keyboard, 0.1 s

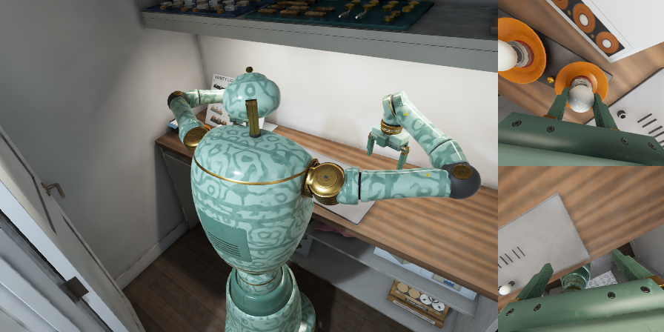R 404 685 824, -1 100 -2, 56 -1 -83, 110. L -118 827 1304, -1 100 -1, 98 1 -19, 43. Base. Camera 1772, -7 63 78, 99 10 0

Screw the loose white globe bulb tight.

L> e12 x6
